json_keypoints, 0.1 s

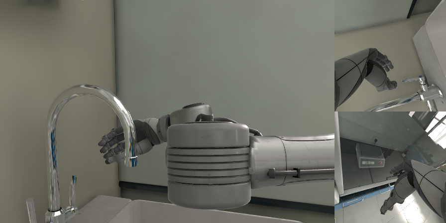R 454 -238 1263, 0 0 -100, 100 0 0, 104, tips 9 -10 133, 25 112 135, 7 113 135, -11 113 131. L 545 612 1035, 16 89 -43, -99 14 -9, 40, tips 14 -23 134, 25 -79 136, 6 -79 135, -12 -79 131. Camera -223 847 1267, 88 -45 -15, -45 -89 0
{"right": {"points": [453.8, -238.2, 1382.9, 391.8, -238.3, 1263.0, 515.5, -238.3, 1262.8], "thumb": [8.8, -9.9, 133.1], "index": [24.9, 112.2, 134.9], "middle": [6.5, 112.7, 135.4], "ring": [-11.4, 113.1, 131.4]}, "left": {"points": [525.5, 505.9, 1087.3, 515.3, 616.5, 1032.9, 574.4, 608.3, 1038.1], "thumb": [14.0, -22.7, 134.3], "index": [24.9, -78.9, 135.5], "middle": [6.3, -78.7, 135.3], "ring": [-11.6, -79.4, 131.4]}}

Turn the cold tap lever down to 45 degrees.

{"right": {"points": [454.2, -237.3, 1382.9, 392.2, -237.4, 1263.0, 515.9, -237.4, 1262.9]}, "left": {"points": [538.6, 529.3, 1044.1, 521.0, 645.0, 1004.3, 579.9, 640.7, 1010.2], "thumb": [13.7, -23.1, 134.1], "middle": [6.3, -78.6, 135.3]}}
